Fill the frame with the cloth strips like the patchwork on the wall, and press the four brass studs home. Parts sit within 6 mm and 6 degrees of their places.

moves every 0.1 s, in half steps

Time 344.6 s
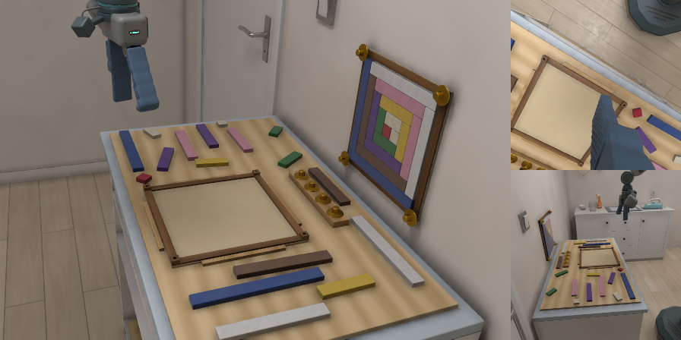C529 R450584466500600500440500580090e367473466

R496496500
B503499498
B511495494
B522490489
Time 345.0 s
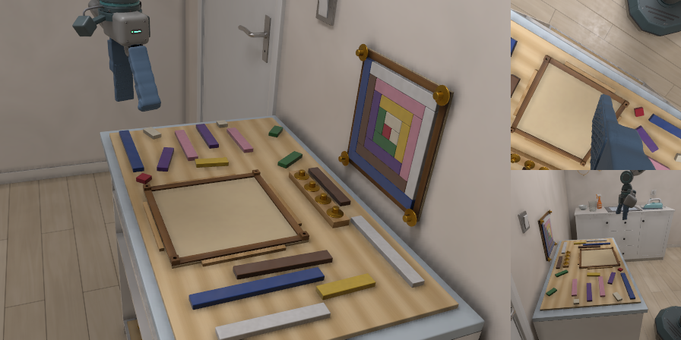C529 R451583466500600500441500581090e369473465

B532485483
R503502501 B541480478
B549476474
B555473471
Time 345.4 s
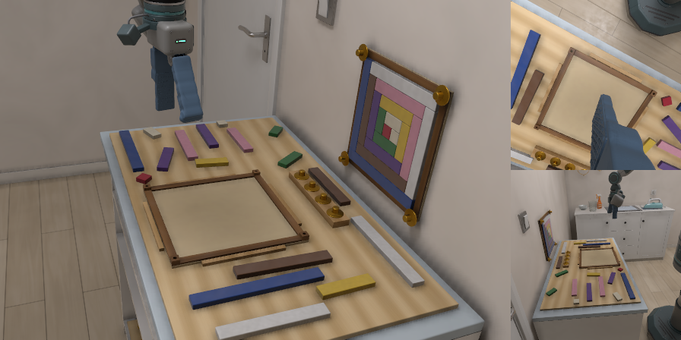C529 R473584458499600500447500585090e387473464

B559472469
B560471468
B559471468
B557473470
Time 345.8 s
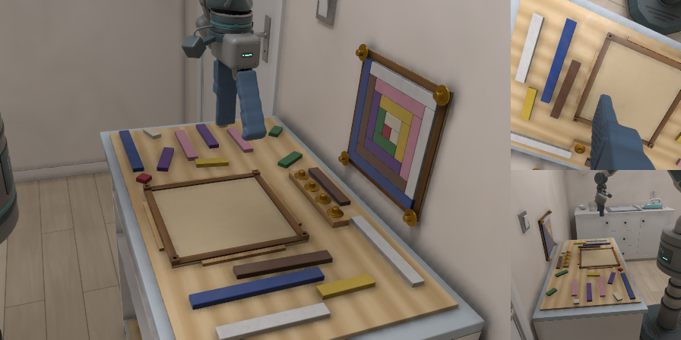C529 R497584448499600500454500589090e414473460

B552475473
B545478476
B537482480
B527488485
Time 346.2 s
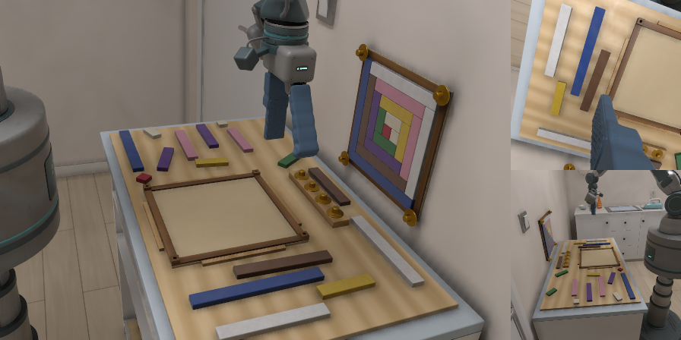C529 R518584436499600500461499592090e435472456

B516493491
hold
hold
hold
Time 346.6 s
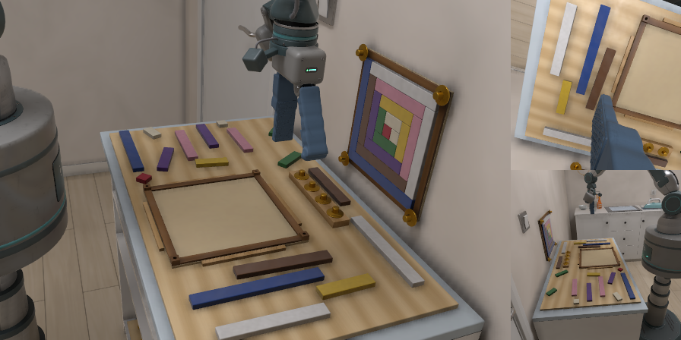C529 R520584435500600500462500593090e439472455

hold
hold
hold
R497496502
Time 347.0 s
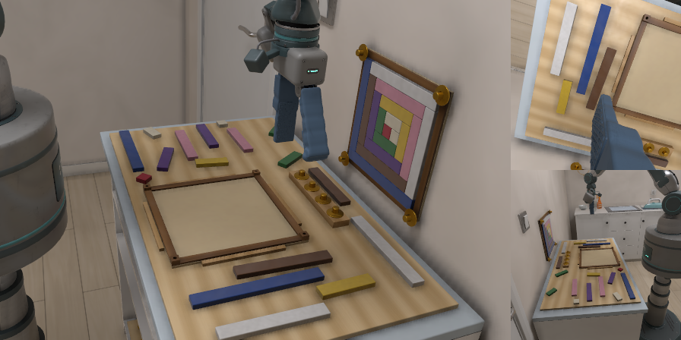C529 R520584435499600500462500593090e440473455

hold
hold
hold
R498502501
R497516502e504522500
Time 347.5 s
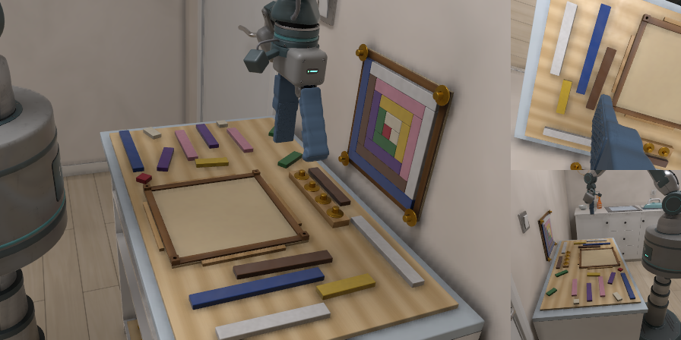C529 R521585435499600500462500593090e440473455

R497532502e504540500
R496546500e504550500
R497550499e506550498
R497548499e506548498
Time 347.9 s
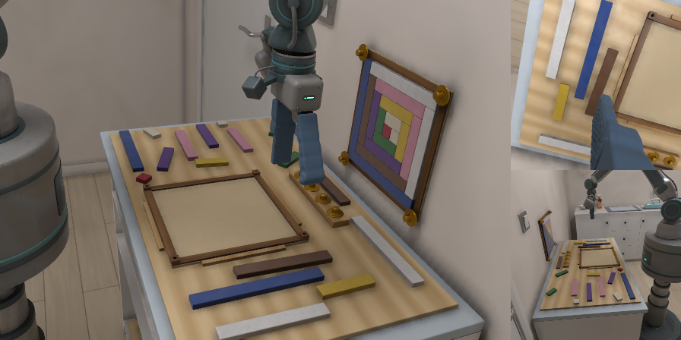C529 R520595435499600500462500593090e440482455

R497542502e504546500
R497536502e503544501
R497536502e503544501
R498536501e504544500
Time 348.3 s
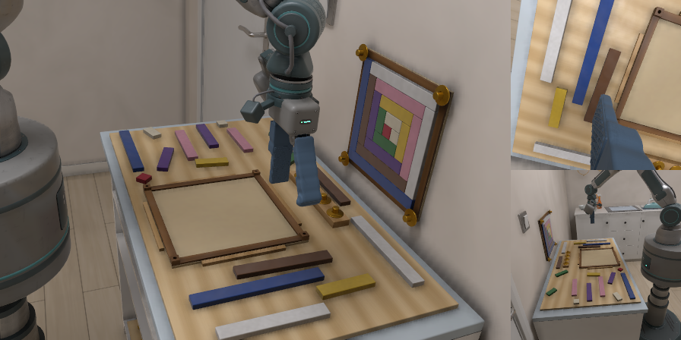C529 R520604435499600500462500593090e440491455

R498530501e502542499
R498516501e498530501
hold
hold
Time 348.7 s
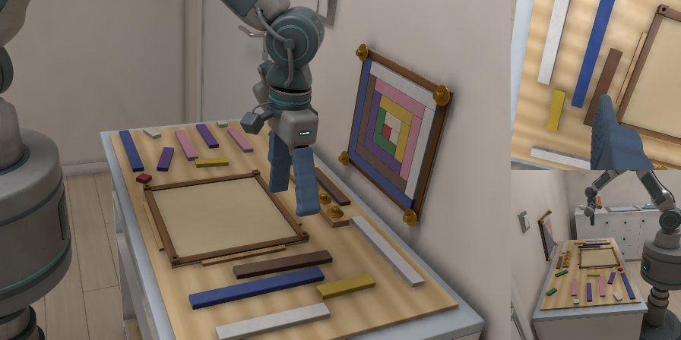C529 R520607435500600500462500593090e440496455

hold
hold
R496502500500500500460
R496510500500500500460
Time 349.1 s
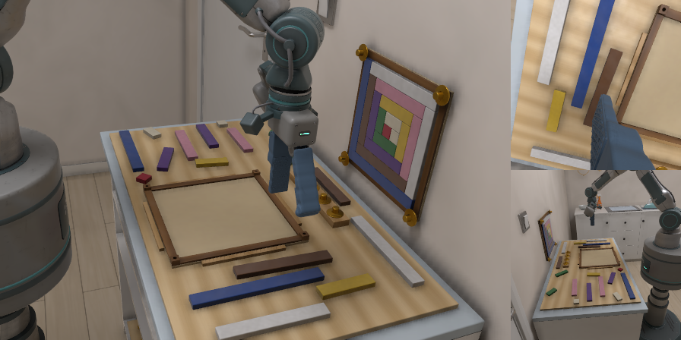C529 R520608435499600500462500593090e440496455

R497532502500500500460
R498558501
R498582501500500500463
R496598500
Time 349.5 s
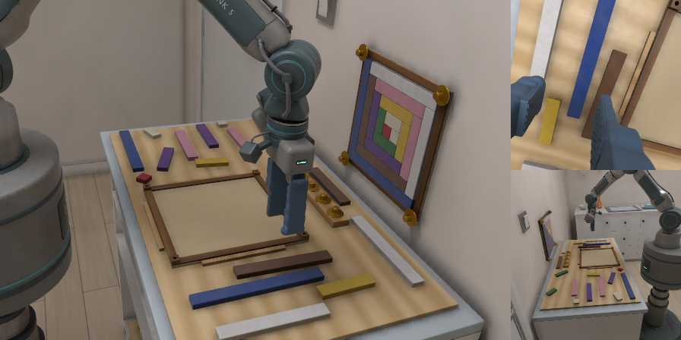C529 R520622435499600500462499593047e445501454

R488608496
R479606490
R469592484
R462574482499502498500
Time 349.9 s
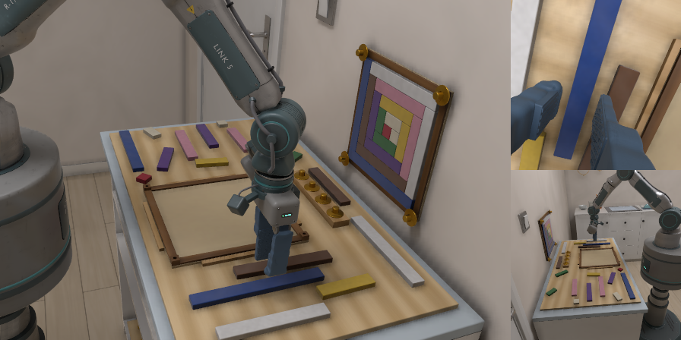C529 R516644433499600500462499593035e452509450

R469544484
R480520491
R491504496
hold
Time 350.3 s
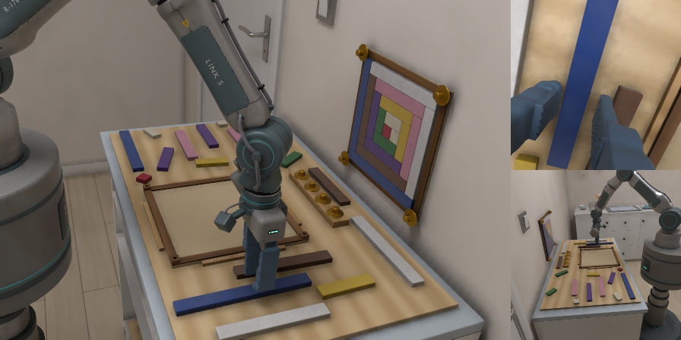C529 R512649431499600500463500593035e453511448

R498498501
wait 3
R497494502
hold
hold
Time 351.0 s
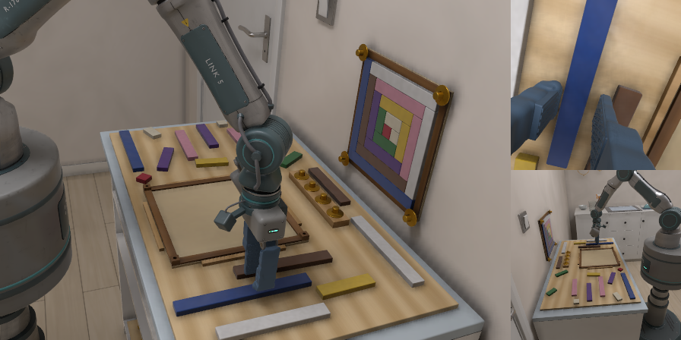C529 R512648431499600500463500593035e453511448

hold
R497496499
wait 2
R496496500
R488496493
R479496485
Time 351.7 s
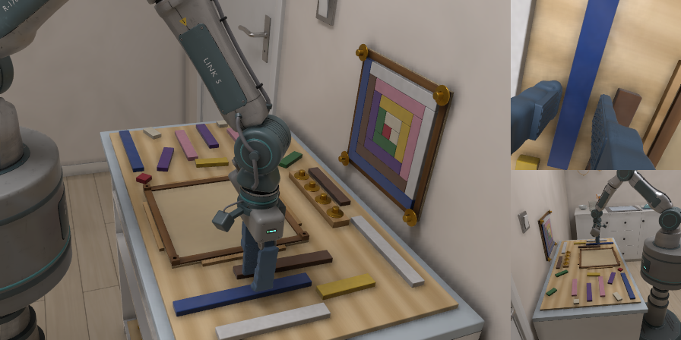C529 R511648430499600500463500593035e453510448

R474498481
R476498485
R485498491
hold
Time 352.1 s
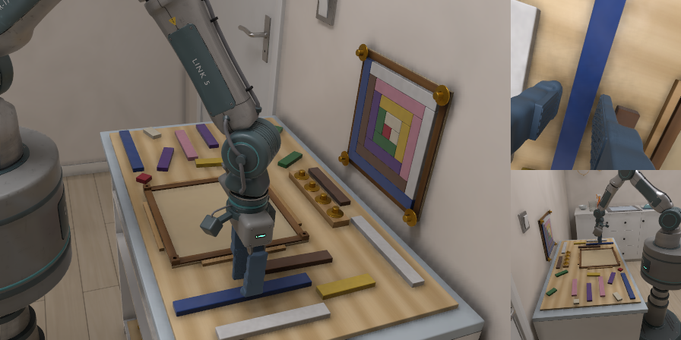C529 R507648427499600500463500593035e451509446

hold
hold
R498506501499500498500
R497516499
R497524499
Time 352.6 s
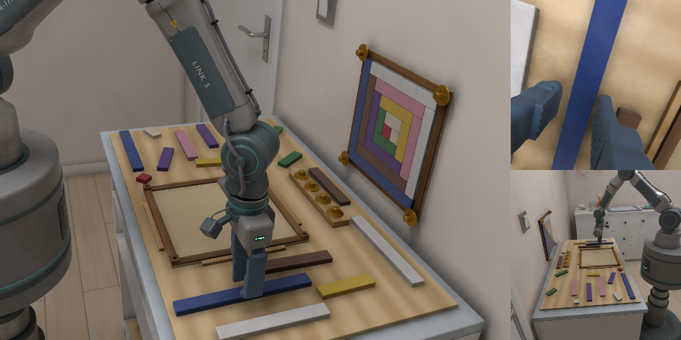C529 R507650427500600500463500593035e452510445

R499524498
R498520501
R497512502
R497506502
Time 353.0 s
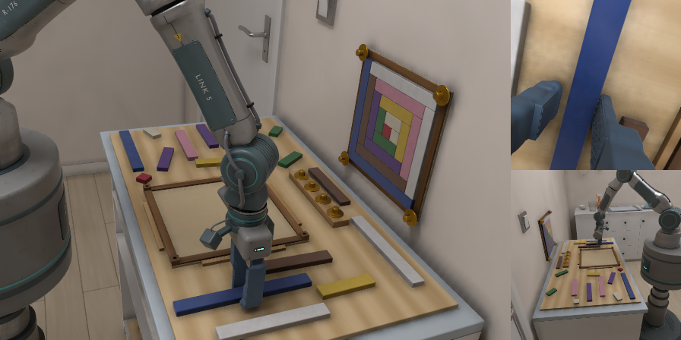C529 R507655426500600500463500593035e454513445

hold
hold
R498500501500500500488
hold
hold
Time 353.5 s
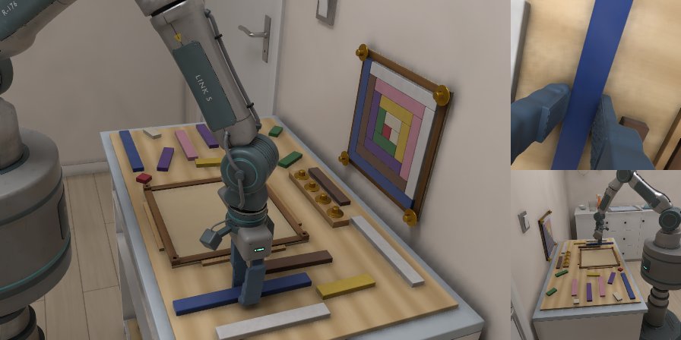C529 R507655426500600500463500593026e454513444

hold
R498498501
R498492501500500500495
R495478503500502500500
R491458508500506500500
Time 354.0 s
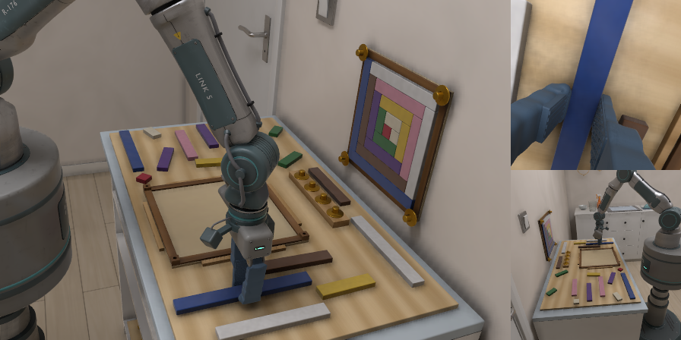C529 R507653427500600500463500593026e453512445

R480448525499520498500
R465450549497542499500
R448464571498564501500
R434480590497580502500
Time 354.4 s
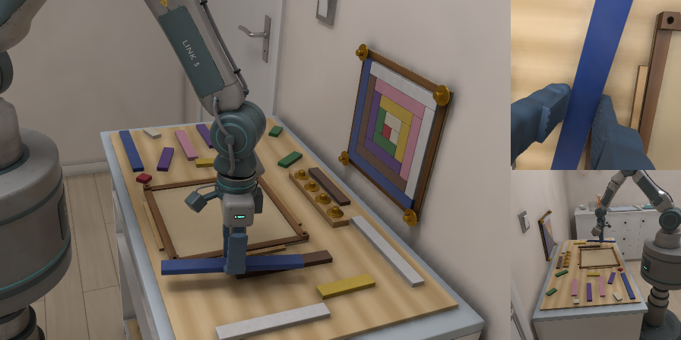C529 R502644434500600498484502599026e446502452

R426494600497590502500
R422498604498592501500
R422500604499594503500
R424506603500594504500
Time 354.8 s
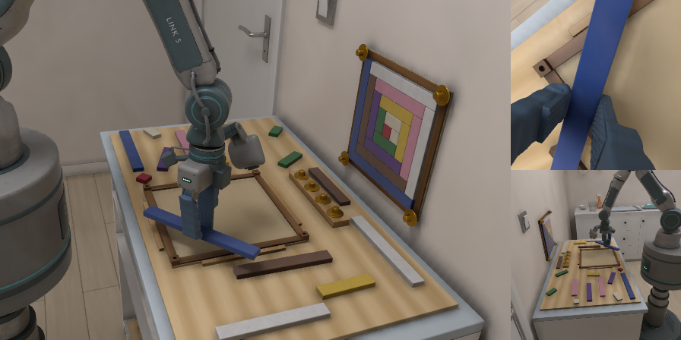C529 R485643457497600496555505583026e441496464

R430512595500588504500
R440514581501574502500
R455512560501554502500
R473508536502532503500
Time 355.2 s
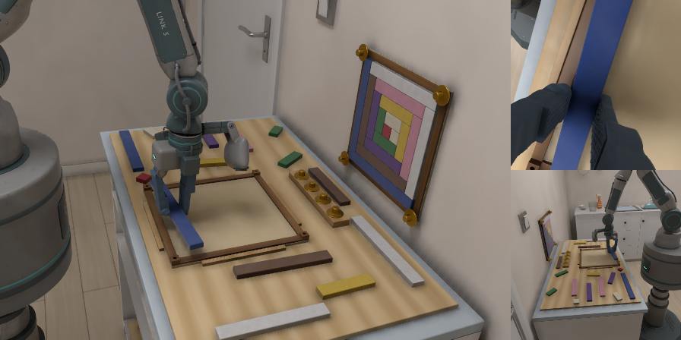C529 R474646473494600498588506547026e439494473

R489502516501514502500
hold
R497498499
hold
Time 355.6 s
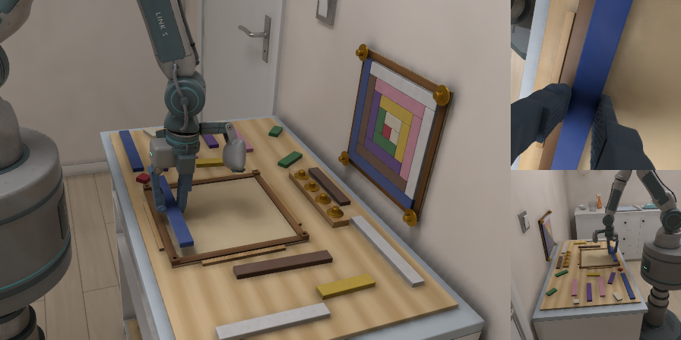C529 R472647476493600499592507538026e439495474

hold
hold
R497504499
R496512498501500502500
R497518499
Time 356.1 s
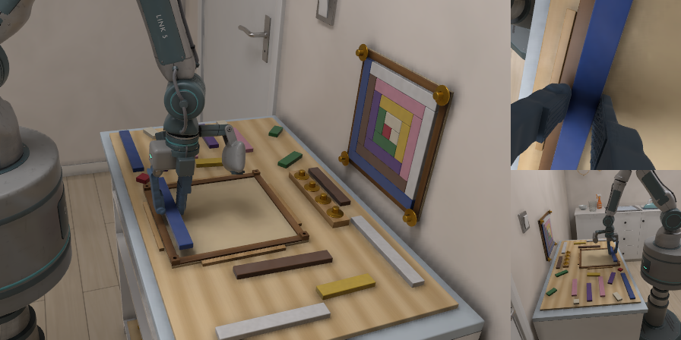C529 R471648476492600499592507538026e441496474

R499520498
R497514499
R498506497
hold
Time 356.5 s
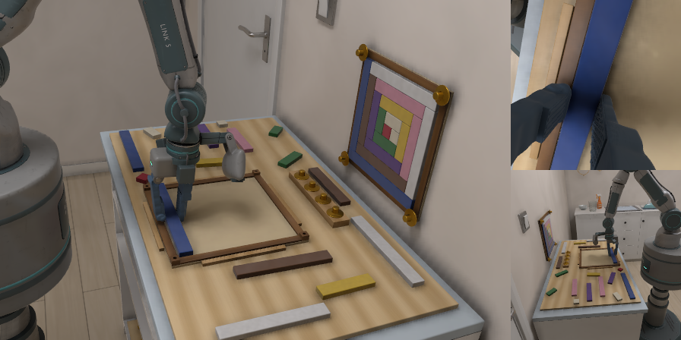C529 R471652476492600500592508538026e444498474

R498500497
R496500498499500498500
R497502499496500498500
R496502500496500498500
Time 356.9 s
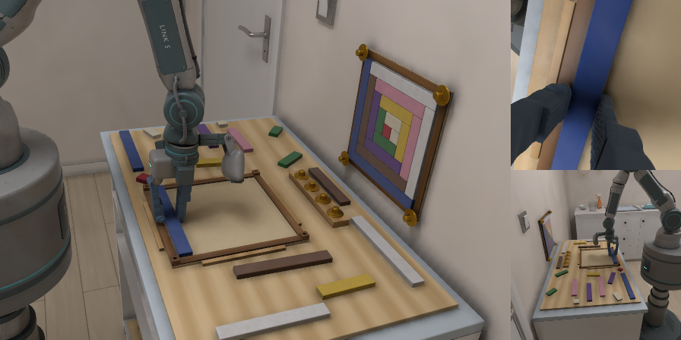C529 R471652475493600499592507538026e444498474

hold
R497500499499500498500
hold
hold
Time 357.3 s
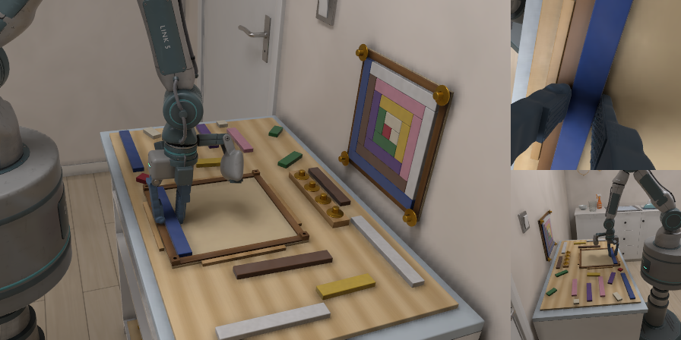C529 R471653475494600498592507538026e444498474

hold
hold
R498498501500500500510
R498498501500500500508
hold
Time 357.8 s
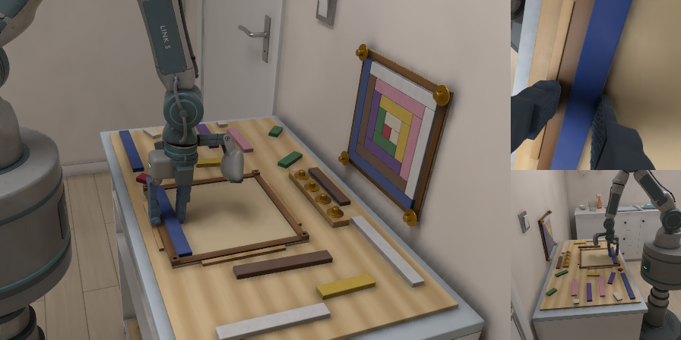C529 R471653475494600498592507538036e444498474

hold
R498496501
R504494502
R505492504
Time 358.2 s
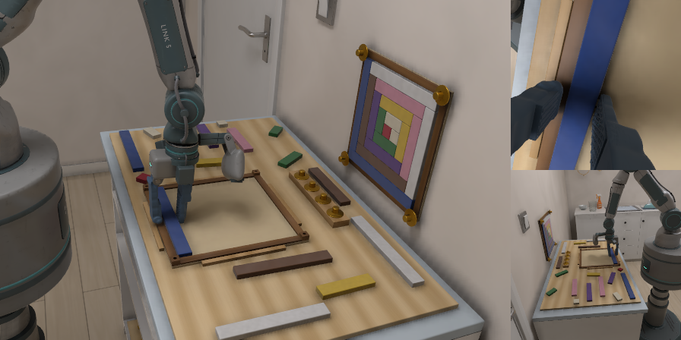C529 R472652475494600498592507538034e444498474

R502488503
R502478499500498500500
R505464492500494500500
R517458475500484500500
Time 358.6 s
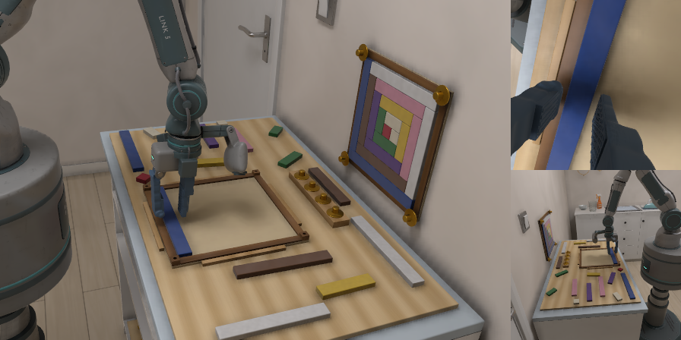C529 R473647474494600497591507541034e441496474

R534464450499466498500
R556476424501450497500
R569488404502436499500
R577496394502428499500
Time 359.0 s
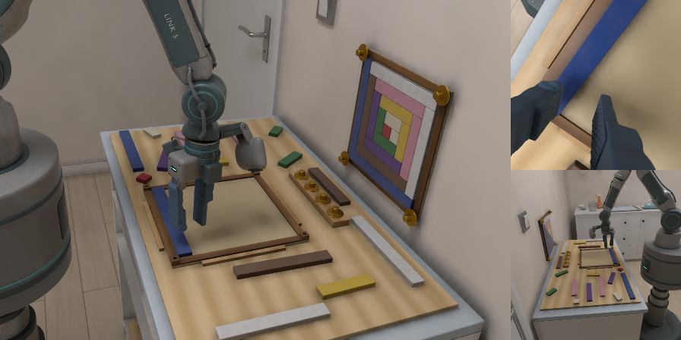C529 R486643457496600497569505573034e440495465

R581498389501424497500
R581498389502422496500
R581498389502422496500
R579502390501424497500
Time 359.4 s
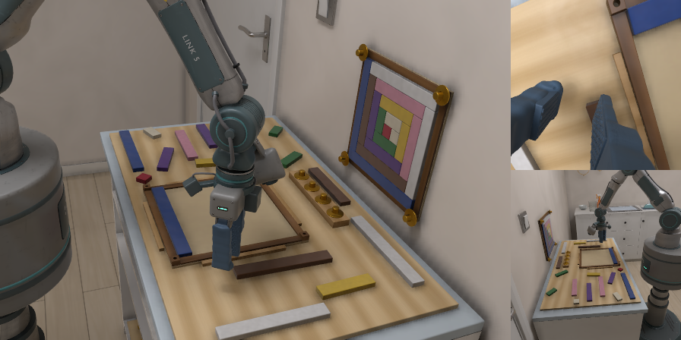C529 R501643437499600498526502597034e446502452

R579508393502424499500
R572514402502430499500
R562518415502440499500
R544514439499458498500
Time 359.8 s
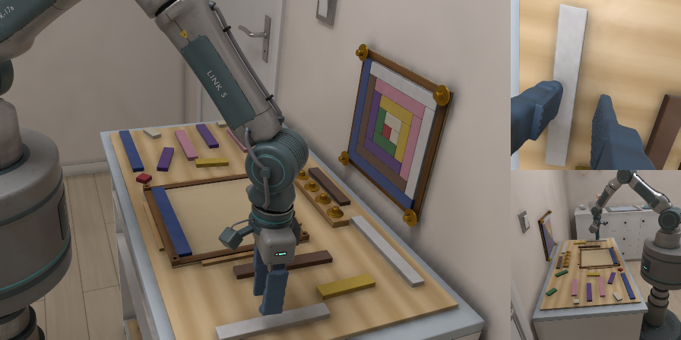C529 R518647414499600501472499596034e454515440

R523508466499476498500
R509502487499490498500
R502500499499496498500
hold
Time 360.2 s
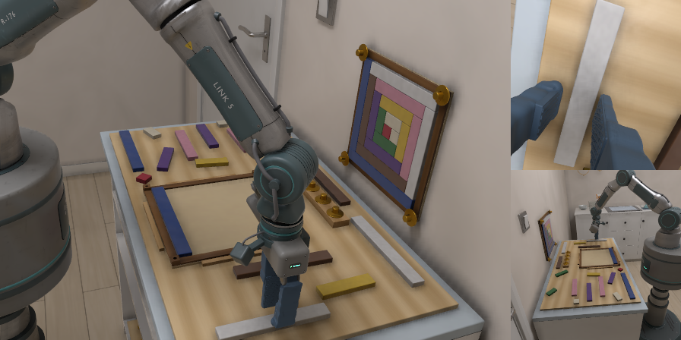C529 R520648411500600500464500593034e455518437

hold
hold
R498506501
R498514501
R498522501
